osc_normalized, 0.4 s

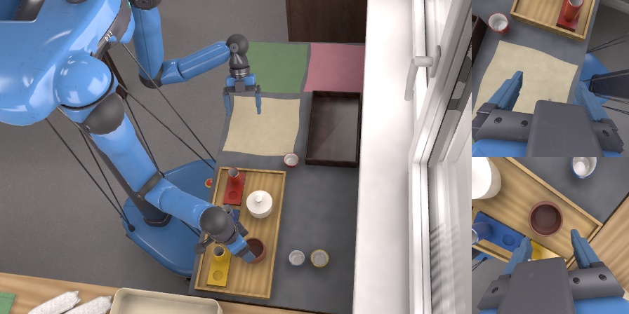R 387 -355 109, 19 7 -98, 68 -73 8, 70. L 319 131 125, 7 -57 -82, -99 -12 0, 94. Base. Camera 649 -856 1479, -20 50 -84, 98 16 -14

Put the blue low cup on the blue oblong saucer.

[0.460, 0.034, -0.080, -0.081, 0.148, -0.127, -0.49, 0.000, 0.000, 0.000, 0.000, 0.000, 0.000, -1.00, 0.000, 0.000, 0.000]
